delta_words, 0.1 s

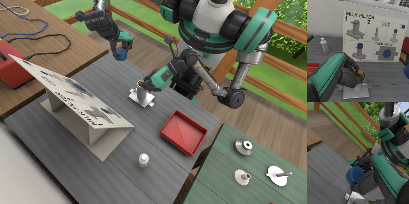R -105 443 546, 1 100 0, 47 0 88, 47, tips 15 15 124, 24 77 125, 6 76 125, -10 43 56, -22 42 51. L 2 501 430, -63 72 29, 42 0 91, 5, tips 15 -32 125, 16 -61 125, 6 -43 74, -10 -41 66, -22 -39 60. Base. Camera 1480, 8 83 54, 100 -9 0

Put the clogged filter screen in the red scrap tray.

R right 0 close 15t502528494i498485497m500486496r500500500l501500501 L right 0 close 5t499496500i501505500m499500500r500500500l500500500 B500500500
